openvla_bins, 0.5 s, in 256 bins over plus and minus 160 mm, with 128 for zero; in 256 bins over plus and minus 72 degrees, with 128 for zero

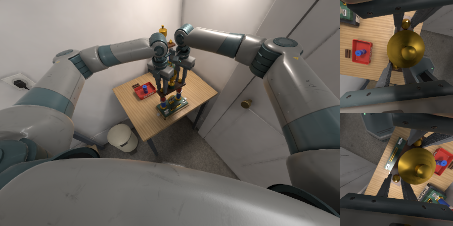R 65 -205 714, 1 51 86, -82 -49 29, 34. L -45 -138 674, 0 51 86, 83 49 -29, 34. Base. Camera 729, 0 -51 -86

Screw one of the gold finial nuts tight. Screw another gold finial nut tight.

128 128 128 128 125 125 0 128 128 128 128 126 125 0 128 128 128
